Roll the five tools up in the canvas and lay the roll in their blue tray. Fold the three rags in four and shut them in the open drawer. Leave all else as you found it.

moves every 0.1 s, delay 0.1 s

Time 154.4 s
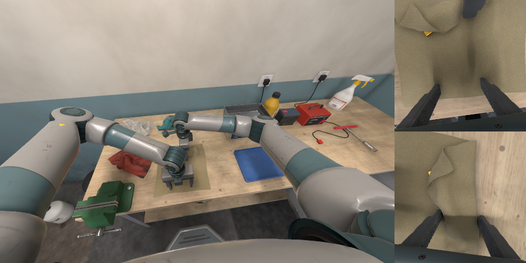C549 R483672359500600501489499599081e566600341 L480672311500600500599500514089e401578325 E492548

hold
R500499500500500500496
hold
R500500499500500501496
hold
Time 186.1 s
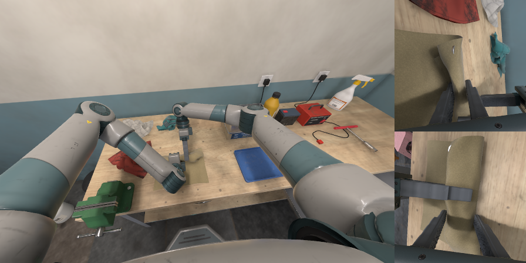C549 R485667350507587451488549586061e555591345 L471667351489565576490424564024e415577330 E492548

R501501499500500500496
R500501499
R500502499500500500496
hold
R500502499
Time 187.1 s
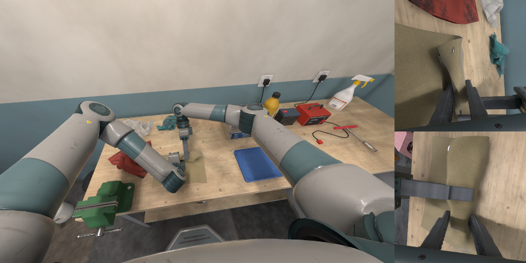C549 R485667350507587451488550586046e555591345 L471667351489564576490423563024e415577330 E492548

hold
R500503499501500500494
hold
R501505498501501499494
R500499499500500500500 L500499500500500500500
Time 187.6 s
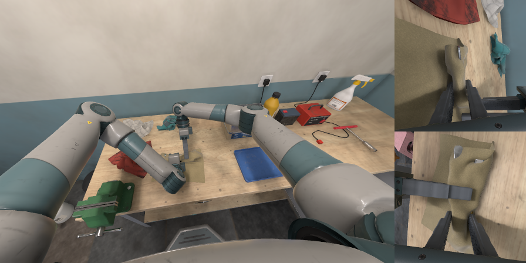C549 R485666351507587451487549586037e555591346 L471668351488565575491424564025e416577330 E492548

R500498500500500500496
L499500498
hold
hold
L499500498500500501510
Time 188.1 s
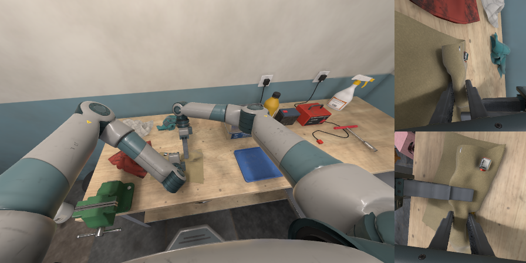C549 R485666350507587450487550586031e555591345 L471667351489565575490424564024e415577330 E492548

L499500498500500501503
L499499499500500501506
hold
L500498501499501501505
hold
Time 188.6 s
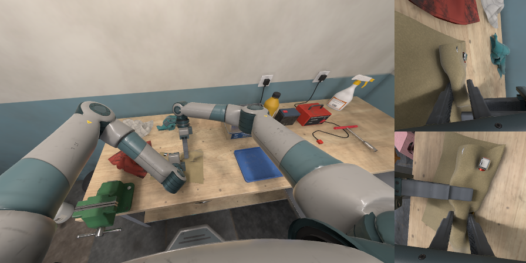C549 R485666350507587451487550586030e555591345 L471667351488565575490424564030e415577330 E492548

hold
L500500500500500500500
L500499499
L500498498
L501496496
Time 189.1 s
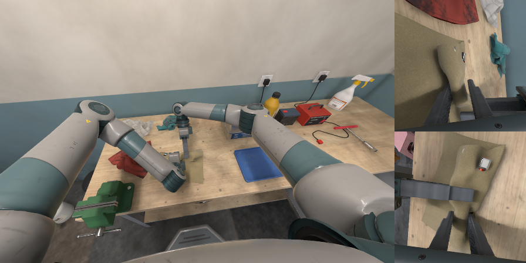C549 R485666350507587451487550586030e555591345 L471667351488565575491424565034e415576330 E492548

L501495495
L501494494
L501494494
L501493494
L501493494
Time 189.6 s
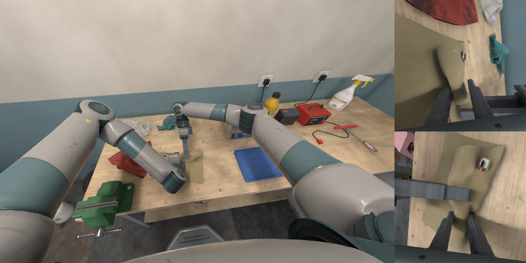C549 R485666350507587451487550586030e555591345 L471665349488565575491424565035e415576330 E492548

L501494494
L501494494
L501494494
L501494494
L501494494
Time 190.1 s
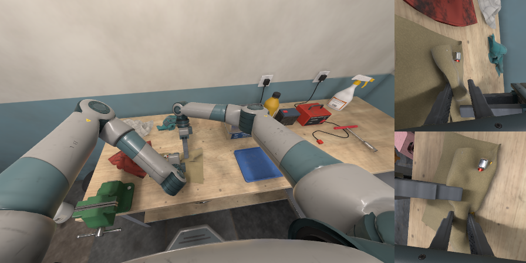C549 R485666350507587451487550586030e555591345 L472663347488565575491424565035e416576330 E492548

L501494493
L501494493
L501494494
L501494494
L501494494
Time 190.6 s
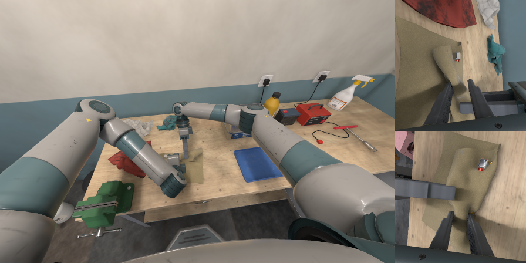C549 R485666350507587451487550586030e555591345 L472661345488565575491424564034e416575331 E492548

L501494493
L501494494
L501494494
L501494494
L501495494
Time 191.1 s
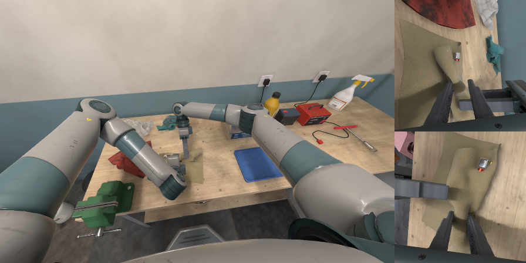C549 R485666350507587451487550586030e555591345 L472659342488565575491424564034e417575331 E492548

L501496495
hold
hold
hold
hold
L491494494496500499506
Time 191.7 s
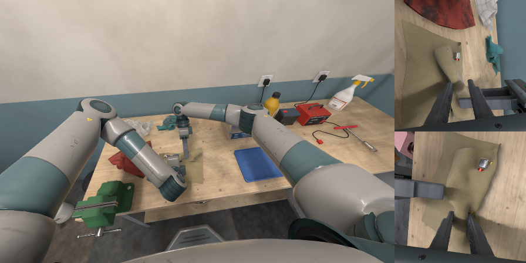C549 R485666350507587451487550586030e555591345 L472658341488565575491424564034e417575331 E492548

L481489490491500499512e470474497
L470483485486500498500e452462492
L465482484483501497506e443454486
L462481485481500496500e436449479
Re497500500 L461482489481500497504e431452471
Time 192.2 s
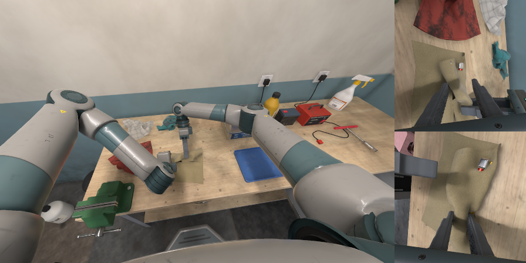C549 R485666350507587451487550586030e555591345 L465654338490574566490433574052e405566329 E492548

L461482495479500497500e430452464
L460483500478500497505e433450459
L460482506477500496500e441452456
L460482509476500496504e446464455
L462483511477500496500e457474460
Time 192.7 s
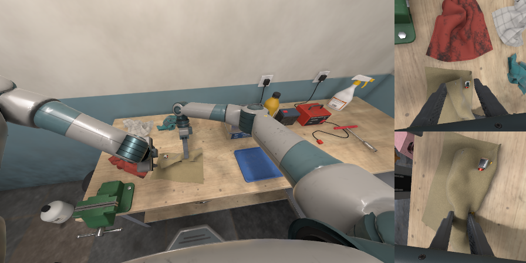C549 R485666350507587451487550586030e555591345 L446646336494592538487462592065e378545315 E492548

L465484512478500496504
L471487510482500497500
L478489508485500497500
L487493504
hold
